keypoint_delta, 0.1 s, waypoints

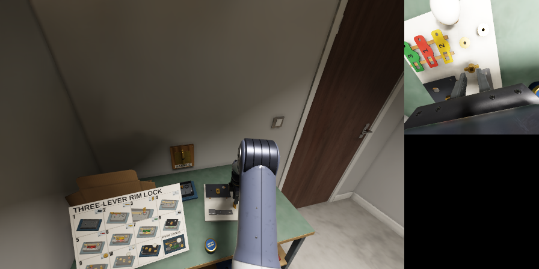R 183 706 562, -1 100 -1, 3 -1 -100, 26. Base. Camera 776, 0 47 88, 100 0 0

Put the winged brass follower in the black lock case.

R503501499496499507497499495 B500500500
